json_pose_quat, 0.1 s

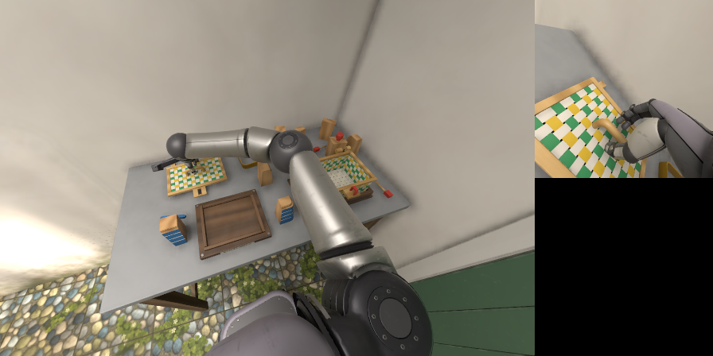R 638 22 846, 0 0 -100, 100 -7 0, 31, tips 13 17 105, 20 60 106, 5 61 105, -9 33 56. Base. Head -26 51. Camera 120 -34 1336, 56 -27 -78, -43 -90 0
{"arm": {"position": [0.638, 0.022, 0.846], "rotation": [0.002, -0.733, -0.680, -0.001], "gripper": 0.031, "thumb": [0.013, 0.017, 0.105], "index": [0.020, 0.060, 0.106], "middle": [0.005, 0.061, 0.105], "ring": [-0.009, 0.033, 0.056]}, "base": [0.000, 0.000, 0.000], "head": [-0.447, 0.894]}

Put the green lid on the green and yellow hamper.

{"arm": {"gripper": 0.027, "thumb": [0.013, 0.020, 0.104], "index": [0.020, 0.058, 0.105], "middle": [0.005, 0.059, 0.105], "ring": [-0.009, 0.034, 0.055]}}
